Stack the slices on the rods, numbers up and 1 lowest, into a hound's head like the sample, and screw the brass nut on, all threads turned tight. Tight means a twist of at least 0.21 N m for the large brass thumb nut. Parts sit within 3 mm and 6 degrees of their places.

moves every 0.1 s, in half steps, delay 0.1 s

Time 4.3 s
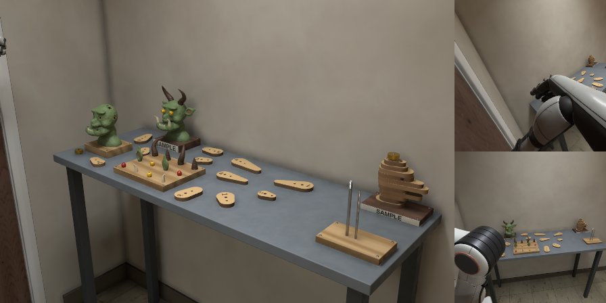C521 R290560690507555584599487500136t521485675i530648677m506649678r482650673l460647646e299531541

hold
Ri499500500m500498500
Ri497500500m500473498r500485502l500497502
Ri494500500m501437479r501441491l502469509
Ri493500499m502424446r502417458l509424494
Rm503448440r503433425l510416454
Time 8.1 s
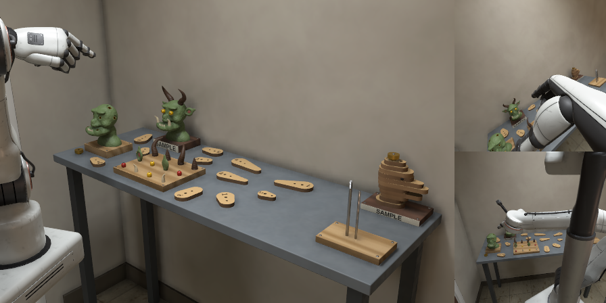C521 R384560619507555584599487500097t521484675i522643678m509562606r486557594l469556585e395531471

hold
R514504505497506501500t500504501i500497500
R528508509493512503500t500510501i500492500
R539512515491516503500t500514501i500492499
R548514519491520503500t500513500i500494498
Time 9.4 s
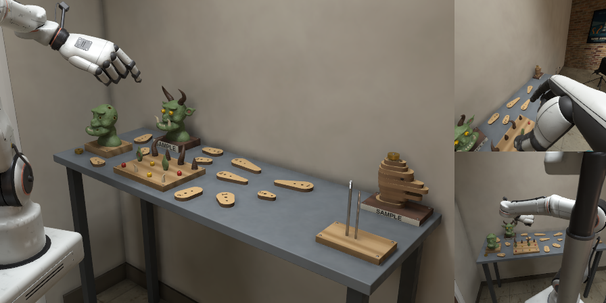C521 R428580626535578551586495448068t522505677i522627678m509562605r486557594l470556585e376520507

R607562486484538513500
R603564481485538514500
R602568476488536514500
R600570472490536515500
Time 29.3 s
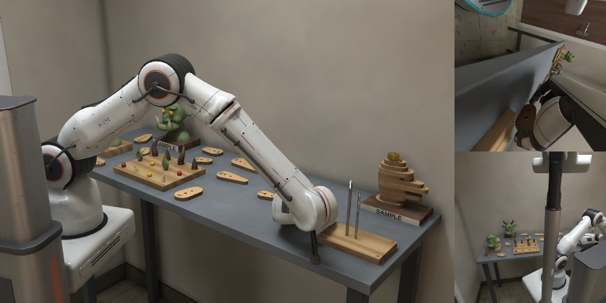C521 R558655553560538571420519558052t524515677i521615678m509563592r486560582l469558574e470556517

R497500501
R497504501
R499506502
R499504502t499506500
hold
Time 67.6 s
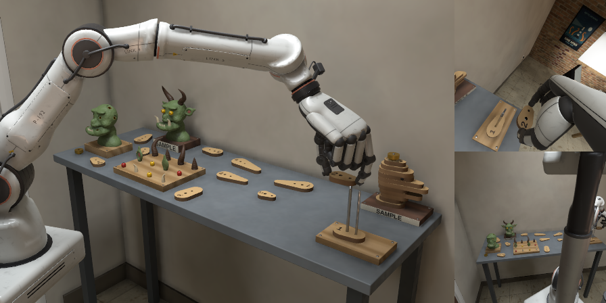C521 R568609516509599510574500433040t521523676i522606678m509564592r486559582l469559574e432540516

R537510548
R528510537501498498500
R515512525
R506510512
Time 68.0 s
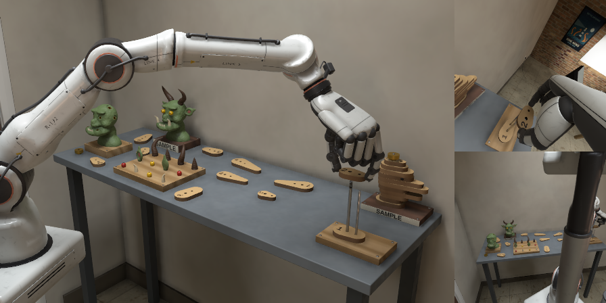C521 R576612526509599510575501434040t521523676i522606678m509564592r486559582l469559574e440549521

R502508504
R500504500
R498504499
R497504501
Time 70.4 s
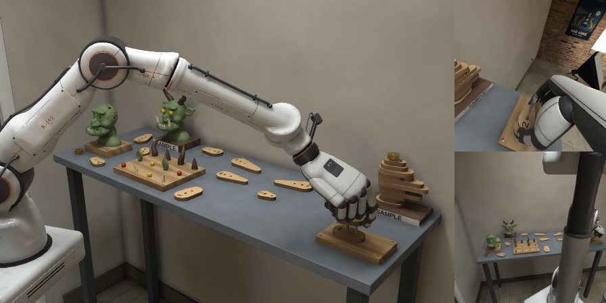C521 R577645526524593527574500433040t523524676i522607678m509564592r486559582l469559574e439547517

R497510501
hold
R496506499
hold
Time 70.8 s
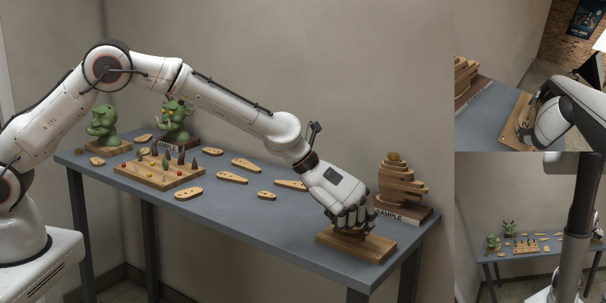C521 R577648527525593527574500433040t522524677i521606678m509564592r486560582l469559574e440548517

hold
Rt499505500i501494500
Rt499502500i500498500
Rt500499500i500501500
R497498498t500498500
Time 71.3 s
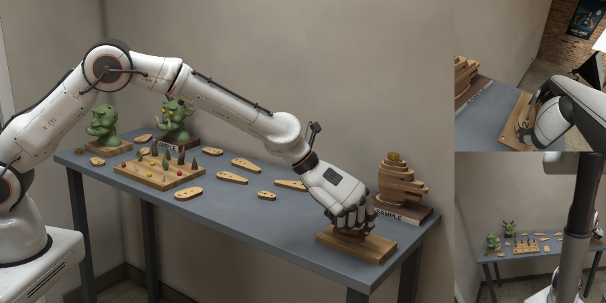C521 R577649527525593527574500433040t522524677i521607678m509564592r486560582l469559574e440548517

R490488490t500498500i500501500
R480478479t500497500i500502500
R470472470t500495500i500506500m500499502r500499502l500499502
R465468463t500490500i500511500m500499507r500500504l501497504
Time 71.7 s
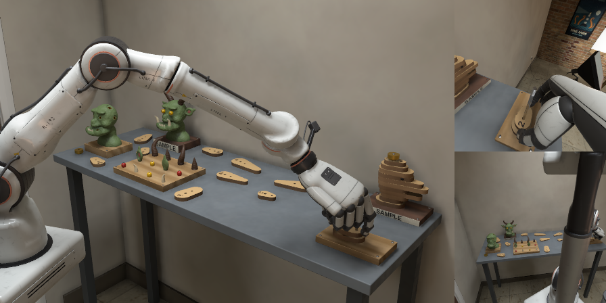C521 R574646524525593527574500433045t522521677i521610678m509564592r486560582l469559574e436544516

R461450461501500498500t499491500i500511500m500500508r500500505l501497505
R461428468505500496500m500500508r500500505l501497504
R465404491509502494500m500499506r499500504l501498504
R471388517514502490500m500499504l501500502
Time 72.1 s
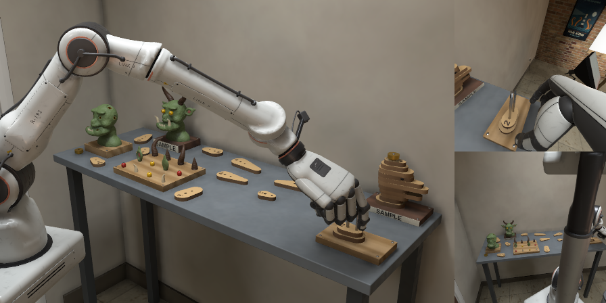C521 R567637517527592528574499433059t521511677i521621678m509563600r486560587l470555579e428537513

R469388544517502485500m500500503r500500503l501500502
R461400563519502484500l500501502
R449418574520500482500m500500501r500499502
R439436577520500482500l500501502
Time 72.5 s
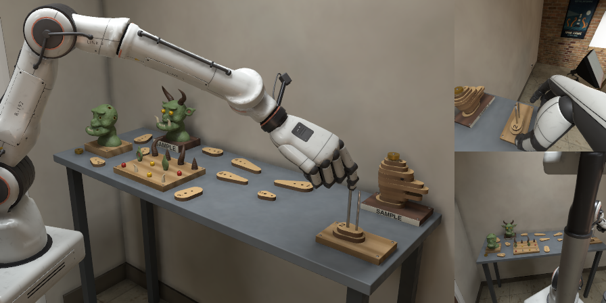C521 R560611527539583540572499431060t521511677i521622678m509562605r486559591l470555583e408526513

R435454572519502484500r500499501
R441466564517502485500r500499501
R446478557515500489500r500499501
R450484551513500492500r500499501
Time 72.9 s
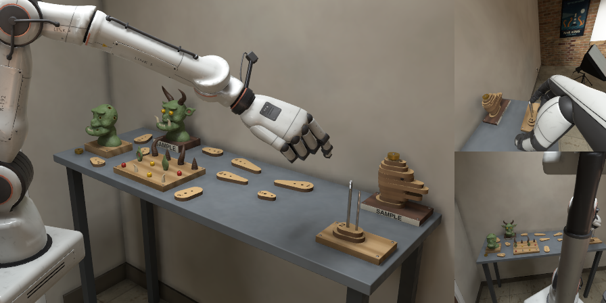C521 R547600542549572549571499430060t521511677i521622678m509562606r486558593l470555584e393522514

R453490547510500492500r500499501
R453490547508500491500
R444490553511500491500
R433488561511500491500
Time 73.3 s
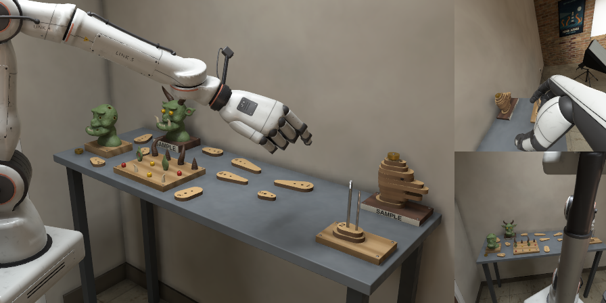C521 R537597552555564553570499429060t521511677i521622678m509562606r486557594l470555584e383521513

R420488573506502495500
R409486583504502498500
R406488586503502499500
R408492584
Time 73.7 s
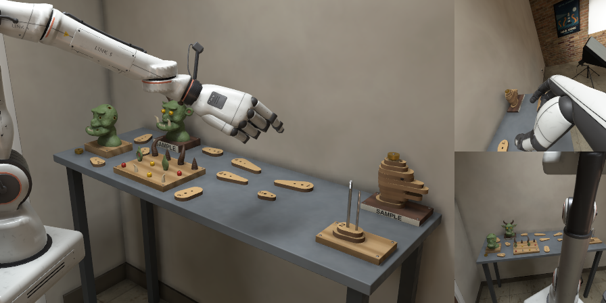C521 R519594569559559555568499427060t521511677i521622678m509562606r486557594l470555584e372520509

R408496584499500502500
R405496585499502502500
R403498584
R403500584501500503500
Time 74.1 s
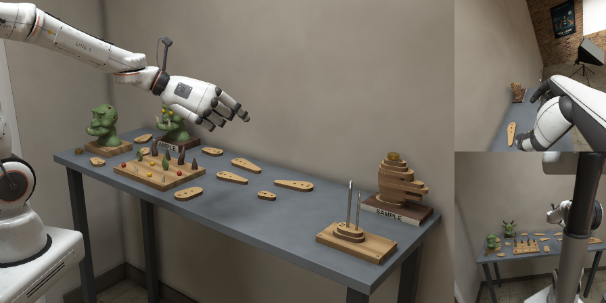C521 R501592585561559553566499425060t521511677i521622678m509562606r486557594l470555584e371521505

R403502584501500503500
R403504584501500503500
R401508583501502503500
R403510581
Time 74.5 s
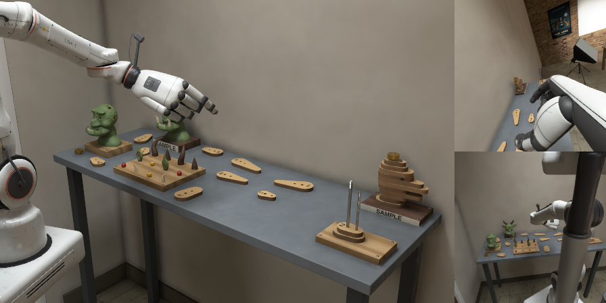C521 R480592602562559552565499424060t521511677i521622678m509562606r486557594l470555584e374520507

R400512581501500503500
R402514578501500503500
R399516579499502502500
R399520579
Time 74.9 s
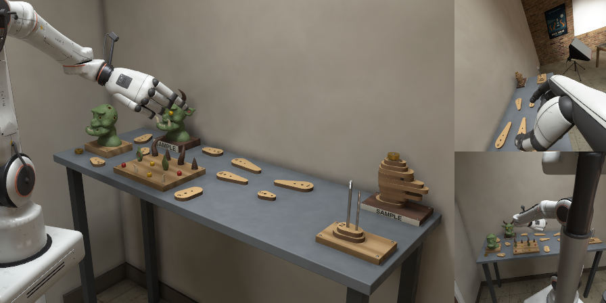C521 R458594620563559551563500422060t521511677i521622678m509562606r486557594l470555584e377521518

R399524579498500506500
R402526575495502511500
R401528573489502516500
R400532574484500523500
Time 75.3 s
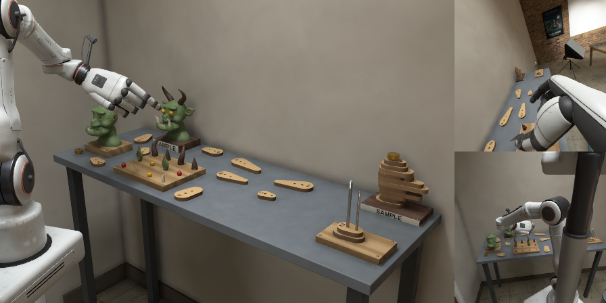C521 R434600638562563546560500420060t521511677i521622678m509562606r486557594l470555584e374525540

R403538569482500526500
R407544564480500530500
R406554562478500531500
R412562556480500532500
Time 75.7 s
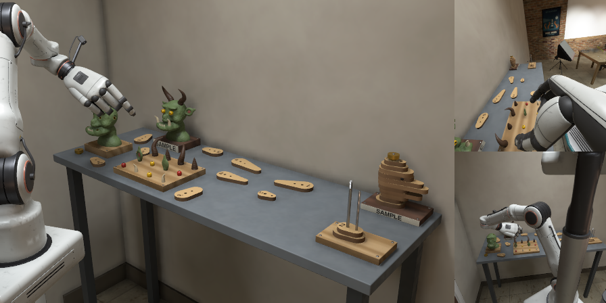C521 R412609652550579535558499419060t521511677i521622678m509562606r486557594l470555584e369535559

R414572550480500532500
R419578544481500531500
R426588536482500529500
R440590527487500525500
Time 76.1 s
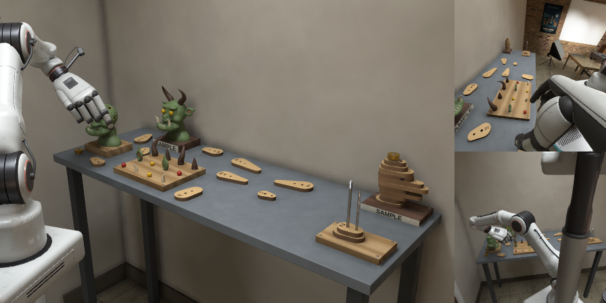C521 R393626662532592521556499417060t521511677i521622678m509562606r486557594l470555584e365550576

R456580518491498520500
R470566511494498515500
R485550507
R494538505
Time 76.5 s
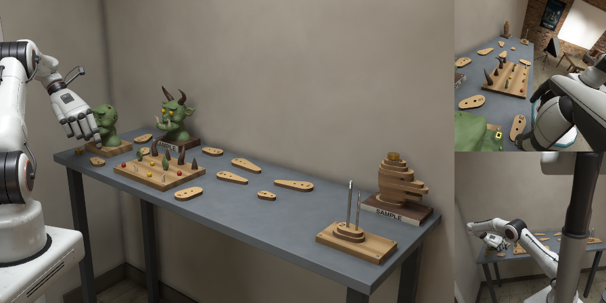C521 R384641666523596514556499417060t521511677i521622678m509562606r486557594l470555584e364557582

R499520502
hold
hold
R499498497499500502500
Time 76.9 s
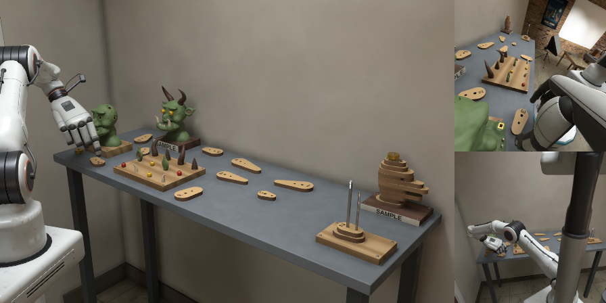C521 R383646667521597514557500418060t521511677i521622678m509562606r486557594l470555584e363559583

hold
hold
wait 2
R502498497
R505498496
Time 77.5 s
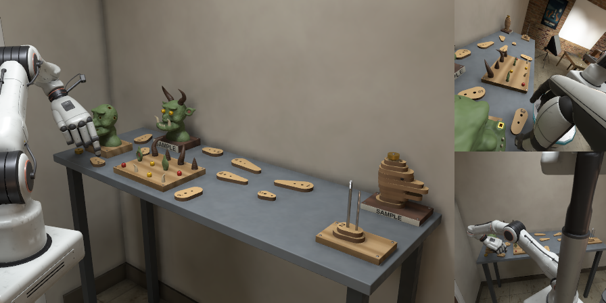C521 R383646667520597514557500418060t521511677i521622678m509562606r486557594l470555584e364560583

hold
R502498497
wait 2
R509516501
R514534505498500499500
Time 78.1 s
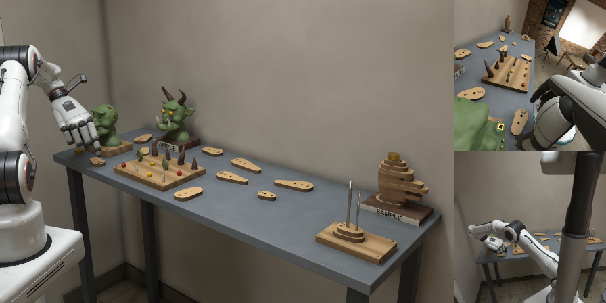C521 R383646666520597514557500418060t521511677i521622678m509562606r486557594l470555584e364559583

R514540505
R508536503
R504526501
R501518498
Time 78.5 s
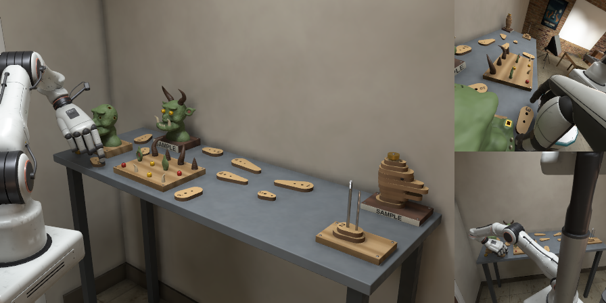C521 R386655668521597513556498417060t521511677i521622678m509562606r486557594l470555584e364565587

R502510497
R502506497
hold
hold
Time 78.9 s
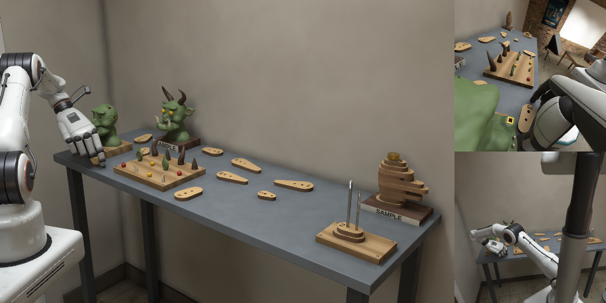C521 R386657668521597514557500418060t521511677i521622678m509562606r486557594l470555584e364564586

R501502496t500502500i500497500
R501500496t500507500i500492500
Rt500511500i500488500
Rt500511500i500488500
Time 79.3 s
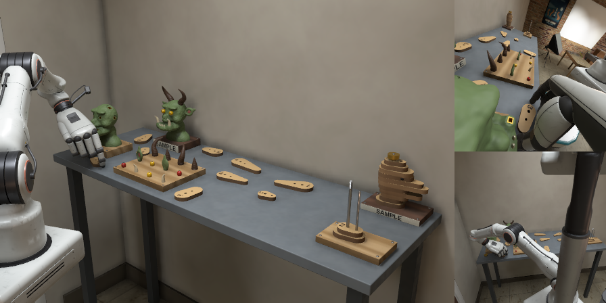C521 R386657668520597514557500418052t521515677i521614678m509562606r486557594l470555584e364564586

Rt500510500i500490500
Rt500501500i501498500m500500499r500500499
Rt500505499i501495499m500500496r500500496l501501497
Rm500499495l501501496
R501498498t500508499i500494499m500500495r500500496
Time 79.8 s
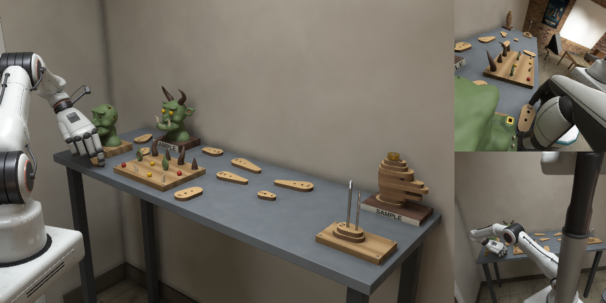C521 R386657668521597513557499418050t522516677i522611678m509562604r486557592l470556583e364564586

R501484498t500508500m500500495r500500496l501501496
R502468497
R503450495501498498500i500493500m500500496r500501496l500501497
R505442493502492497500i501493500m500500496r500501496l500501497
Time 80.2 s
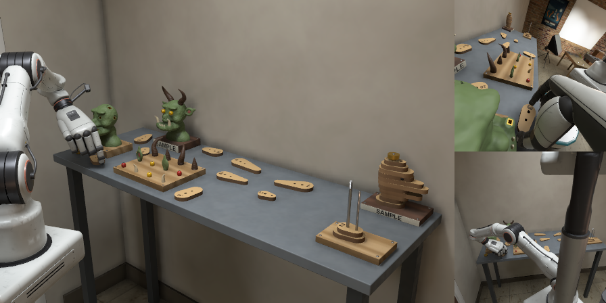C521 R386653668521597513557499418049t521516677i521611678m509562597r486557587l470557578e364562585

R508428488508478491500
R511422484516464484500m500501497r500501497l500501498
R514424480521458480500
R515430479521456480500r499502498
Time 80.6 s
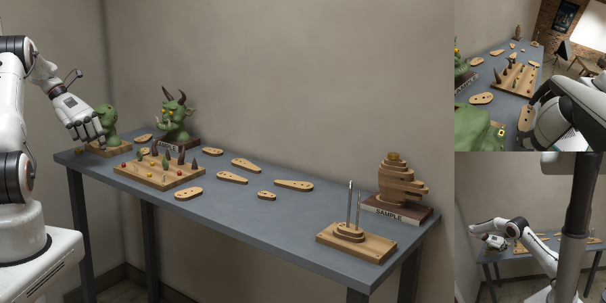C521 R388639667524594523569500428049t521516677i521611678m509562593r486558583l470558575e364549575

R519434479524454483500
R523436477525450485500
R527442475524450490500
R531444476523448492500
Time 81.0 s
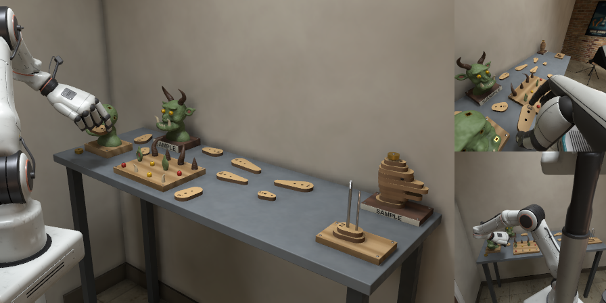C521 R392625664523585548590500457049t521516677i522611678m509563592r486560581l469559574e366531552

R534446475517446497500
R538446477510444500500
R540448477504444501500
R542454478500446500500
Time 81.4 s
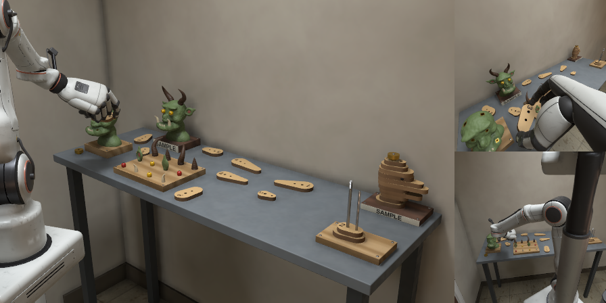C521 R399611660498577564600501502049t521516677i522611678m509563592r485560581l469559574e375521519

R538462480500454500500
R533468484500460500500
R527474489503470499500
R523478492503478499500
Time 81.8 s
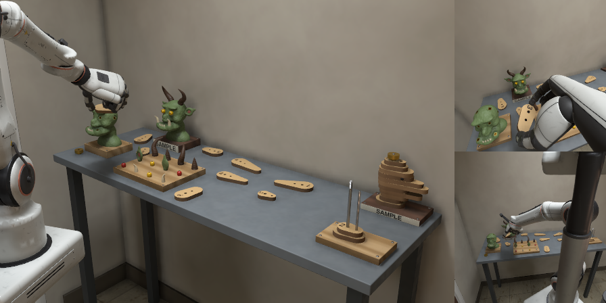C521 R405604656477577560593501536049t521516677i522611678m509563592r485560581l469559574e375520507

R517488493500484500500
R516488494500486500500
R513490495500488500500
R511490495501490498500
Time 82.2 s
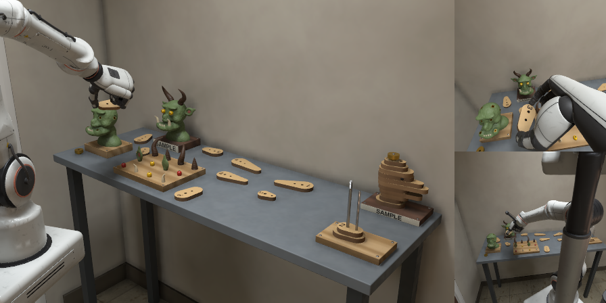C521 R408602655469577557588500547049t521516677i522611678m509563592r485560581l469559574e374520506

R511492495500490500500
R512492494500490500500
R512494494500488500500
R512494494500488500500
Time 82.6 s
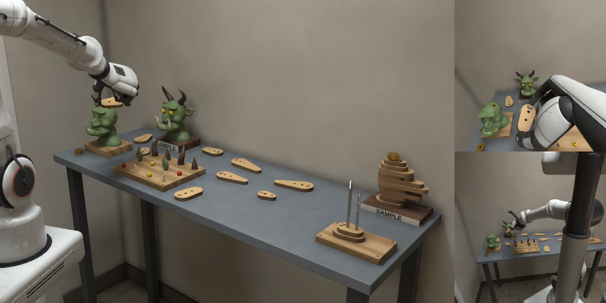C521 R410600654465577554584500554049t521516677i522611678m509563592r485560581l469559574e374520506

R513494495500488500500
R513492495500486500500
R515490493502482501500
R517490493502478501500
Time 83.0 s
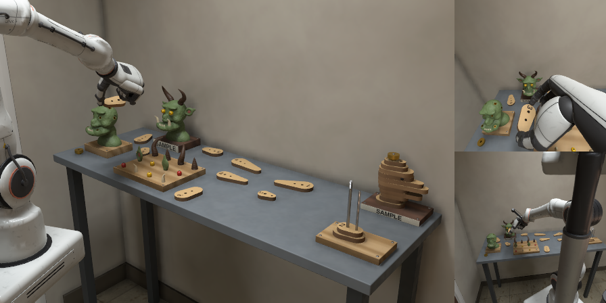C521 R412599653460577550578500562049t521516677i522611678m509563592r485560581l469559574e374520508

R524488490500474500500
R530486489500468500500
R536486486500460500500
R543486484500454500500
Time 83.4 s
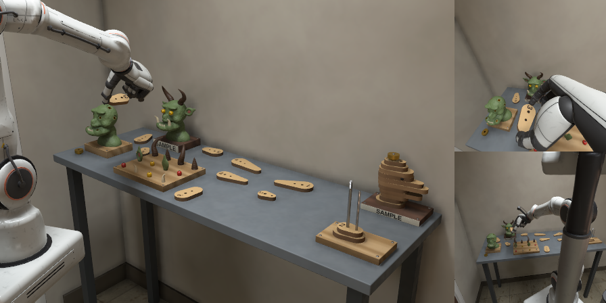C521 R416596651452577542566500575049t521516677i522611678m509563592r485560581l469559574e377520512

R550486481502448501500
R552488480502444501500
R554494479499444502500
R555496477499442502500
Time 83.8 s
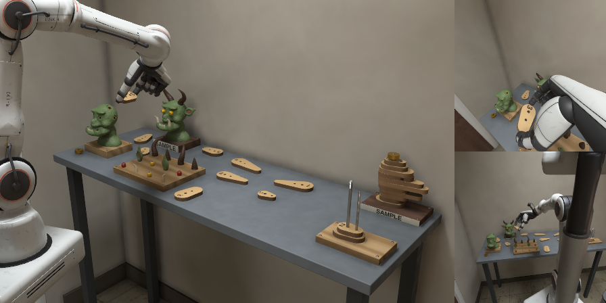C521 R427593646439577519528499596049t521516677i522611678m509563592r485560581l469559574e394524529

R555500477499442497500
R553504476498444492500
R549506475499446484500
R547510474502446480500
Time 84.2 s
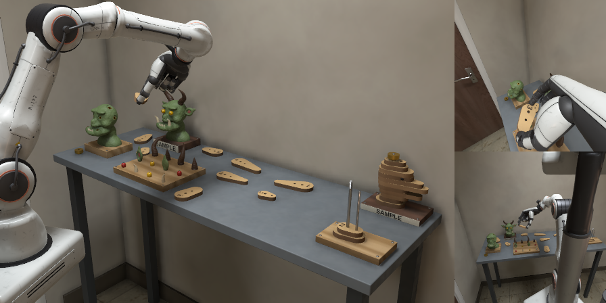C521 R439594639441580493487499599049t521516677i522611678m509563592r485560581l469559574e411535543

R547514471507446476500
R545520470508448474500
R546526466512450472500
R547534464514450473500t502507500i500493499
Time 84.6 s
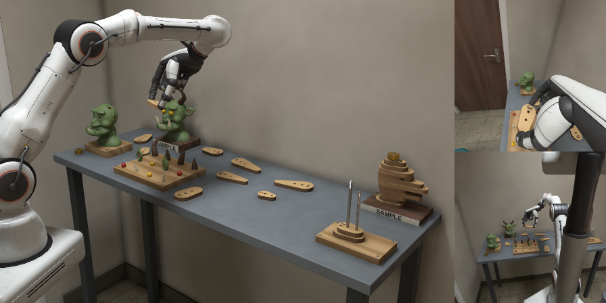C521 R449597634459589481454498589049t521516677i522611678m509563592r485560581l469559574e418541549

R544540465513456477500
R542544468511464484500
R533536474507478490500
R524528483
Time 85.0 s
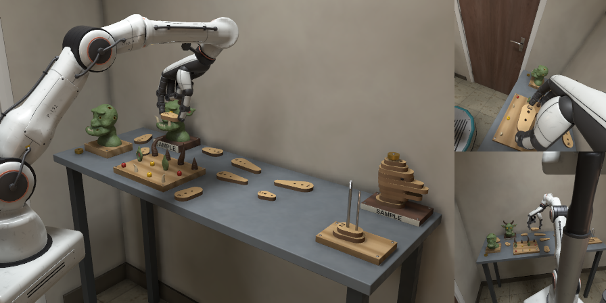C521 R461606626482597483427499568049t523516677i521611678m509563592r485560581l469559574e423545550

R512516489t499507500
R503506495498498499500
hold
hold
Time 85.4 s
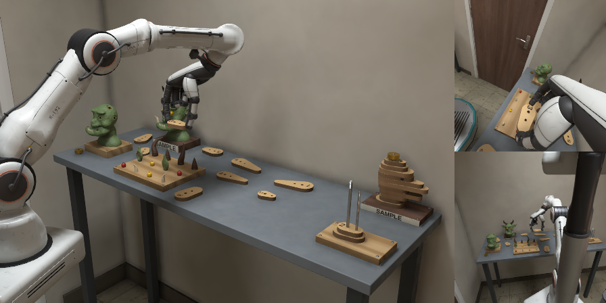C521 R464609625484597483425499566049t522516677i521611678m509563592r485560581l469559574e424546551

hold
hold
R496498499
hold
hold
